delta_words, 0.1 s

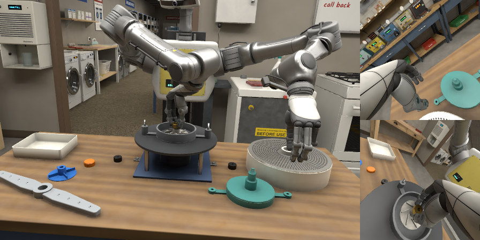R -1 281 833, 2 100 1, -52 0 85, 19, tips 15 31 134, 26 67 135, 6 66 135, -11 45 63. L 307 283 643, 0 100 0, 6 0 100, 49, tips 13 -18 134, 26 -83 136, 7 -84 136, -11 -44 71. Base. Camera 1245, 1 31 95, 100 -4 0

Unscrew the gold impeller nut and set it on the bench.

R right 1 away 1 tipnear 1 ccw 28 close 15t501520493i498489496m500490496r500500498 L right 0 open 1t500500500i500500500m500500500r500500499 B500500500
